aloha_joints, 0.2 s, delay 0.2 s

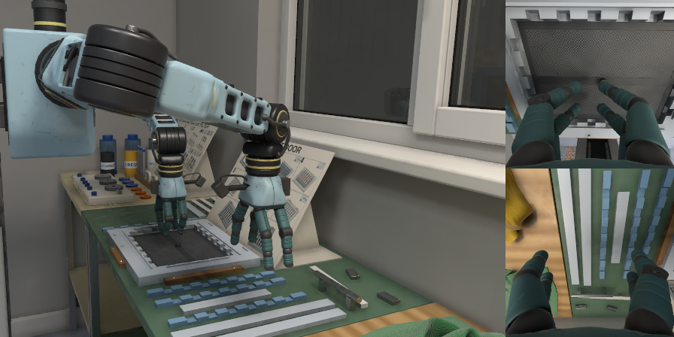R joints 59 94 -74 126 83 -77 -57, 347 -375 134, 0 0 -100, 0 100 0, 112, tips 19 -66 131, 19 66 131, -19 66 131, -19 -66 131. L joints 77 27 -107 118 -112 77 7, 316 43 56, 1 2 -100, 1 -100 -2, 22, tips 19 19 131, 19 -19 131, -19 -19 131, -19 19 131. Torso joints 688. Base. Camera -34 -1079 421, 45 87 -18, 89 -45 3
[1.337, 0.466, -1.864, 2.066, -1.959, 1.348, 0.116, 0.20, 0.019, 0.019, 0.131, 0.019, -0.019, 0.131, -0.019, -0.019, 0.131, -0.019, 0.019, 0.131, 1.029, 1.633, -1.286, 2.192, 1.447, -1.345, -0.994, 1.00, 0.019, -0.066, 0.131, 0.019, 0.066, 0.131, -0.019, 0.066, 0.131, -0.019, -0.066, 0.131, 0.688, 0.000, 0.000, 0.000]

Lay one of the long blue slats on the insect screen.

[1.400, 0.888, -1.903, 2.138, -1.937, 1.253, -0.232, 0.20, 0.019, 0.019, 0.131, 0.019, -0.019, 0.131, -0.019, -0.019, 0.131, -0.019, 0.019, 0.132, 1.029, 1.634, -1.287, 2.191, 1.448, -1.344, -0.996, 1.00, 0.019, -0.066, 0.131, 0.019, 0.066, 0.131, -0.019, 0.066, 0.131, -0.019, -0.066, 0.131, 0.688, 0.000, 0.000, 0.000]
